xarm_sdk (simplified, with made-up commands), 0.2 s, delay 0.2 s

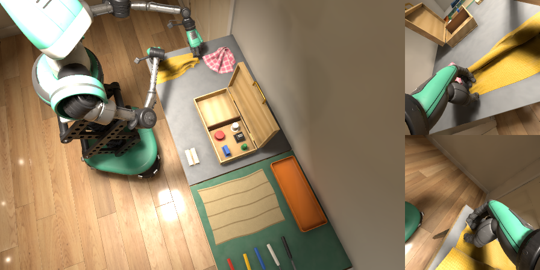R 381 142 16, 2 1 -100, -5 100 1, 20, tips 15 18 125, 25 59 127, 6 47 126, -10 40 66, -21 39 60. L 613 136 15, 1 0 -100, -10 99 0, 24, tips 15 -33 125, 24 -75 125, 6 -70 126, -10 -40 67, -22 -39 60. Base. Camera 311 -827 1230, 13 35 -93, 94 -34 0
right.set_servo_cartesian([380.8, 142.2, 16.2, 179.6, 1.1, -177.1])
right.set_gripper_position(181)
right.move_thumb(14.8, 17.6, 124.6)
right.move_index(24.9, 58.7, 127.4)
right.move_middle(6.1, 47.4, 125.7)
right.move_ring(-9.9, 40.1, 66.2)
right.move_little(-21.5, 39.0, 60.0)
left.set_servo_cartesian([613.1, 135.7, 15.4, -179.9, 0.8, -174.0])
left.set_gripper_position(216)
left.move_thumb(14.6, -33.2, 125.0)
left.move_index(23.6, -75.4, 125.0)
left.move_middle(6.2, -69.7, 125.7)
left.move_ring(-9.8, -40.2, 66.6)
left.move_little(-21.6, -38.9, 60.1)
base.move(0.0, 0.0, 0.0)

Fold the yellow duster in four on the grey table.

right.set_servo_cartesian([381.3, 139.5, 12.0, 180.2, 1.0, -177.1])
right.set_gripper_position(0)
right.move_thumb(16.8, 43.3, 119.0)
right.move_index(21.0, 40.4, 121.6)
right.move_middle(4.6, 37.7, 119.9)
right.move_ring(-9.9, 40.1, 63.7)
right.move_little(-21.0, 39.0, 57.5)
left.set_servo_cartesian([613.0, 135.5, 11.9, -179.9, 0.6, -174.0])
left.set_gripper_position(155)
left.move_thumb(14.5, -40.2, 124.5)
left.move_index(23.6, -75.6, 125.0)
left.move_middle(6.7, -68.6, 125.5)
left.move_ring(-9.9, -41.0, 66.1)
left.move_little(-20.8, -38.9, 59.8)
base.move(0.1, -0.1, 0.0)
